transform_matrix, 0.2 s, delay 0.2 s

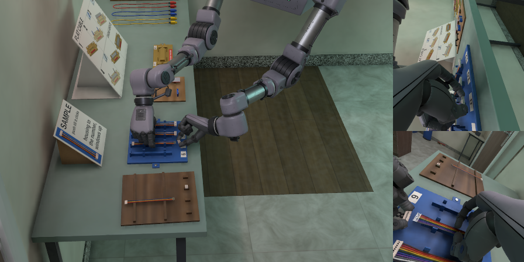R 681 -74 18, -9 11 -99, 86 50 -2, 0, tips 15 34 109, 22 55 111, 5 44 65, -12 42 57, -28 39 52. L 615 -4 28, 58 -46 -67, 45 87 -21, 5, tips 15 -33 125, 22 -61 125, 5 -44 64, -12 -42 58, -28 -40 52. Base. Camera 1659 853 1146, -62 -47 -62, -61 79 1
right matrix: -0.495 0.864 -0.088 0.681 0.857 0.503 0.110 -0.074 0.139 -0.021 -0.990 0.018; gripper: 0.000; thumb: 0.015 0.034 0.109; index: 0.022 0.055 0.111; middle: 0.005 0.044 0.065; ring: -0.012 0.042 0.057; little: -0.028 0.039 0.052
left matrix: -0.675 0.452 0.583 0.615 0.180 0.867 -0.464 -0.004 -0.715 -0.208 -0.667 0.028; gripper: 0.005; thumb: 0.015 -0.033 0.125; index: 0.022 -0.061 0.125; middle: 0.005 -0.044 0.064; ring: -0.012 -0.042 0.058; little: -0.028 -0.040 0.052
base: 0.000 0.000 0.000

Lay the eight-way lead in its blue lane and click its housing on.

right matrix: -0.495 0.864 -0.089 0.681 0.857 0.503 0.110 -0.073 0.140 -0.021 -0.990 0.017; thumb: 0.016 0.039 0.107; index: 0.022 0.050 0.108; middle: 0.005 0.044 0.064; little: -0.027 0.039 0.052
left matrix: -0.644 0.460 0.611 0.618 0.204 0.873 -0.443 -0.007 -0.737 -0.160 -0.656 0.031; gripper: 0.000; thumb: 0.016 -0.040 0.123; index: 0.021 -0.054 0.123; little: -0.027 -0.040 0.052
